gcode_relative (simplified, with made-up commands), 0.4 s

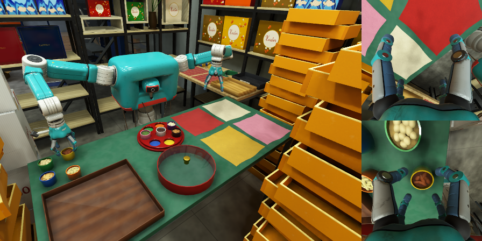R 320 -566 61, 0 1 -100, -65 76 1, 73, tips 0 -43 123, 43 0 123, 0 43 123, -43 0 123. L 381 290 210, 0 0 -100, 0 -100 0, 126, tips 0 73 123, 73 0 123, 0 -73 123, -73 0 123. Base. Camera 1176 -560 648, -68 52 -52, 59 81 4

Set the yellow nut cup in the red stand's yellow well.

T1 G91 G1 X0.4 Y-0.6 Z-19.7 A0.0 B0.0 C0.0 S73.4
